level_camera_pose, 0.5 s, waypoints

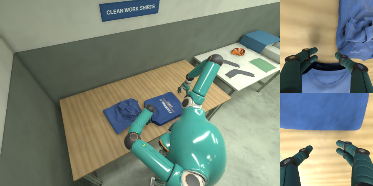R 468 999 847, -1 100 0, -51 -1 86, 63, tips 0 -46 146, 12 34 147, -12 34 147. L 84 1030 571, -10 98 19, -57 -21 80, 45, tips 0 31 146, 12 -31 147, -12 -31 147. Base. Camera 1099, 3 76 65, 100 -4 0
R617750462499600500449499586063t500500500i500500500m500500500 L521757393490598519443479580045t500500500i500500500m500500500 B500500500

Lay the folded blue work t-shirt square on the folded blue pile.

R604743467499600500428499569036t500515499i500491499m500491499 L517752392490598517423482562045
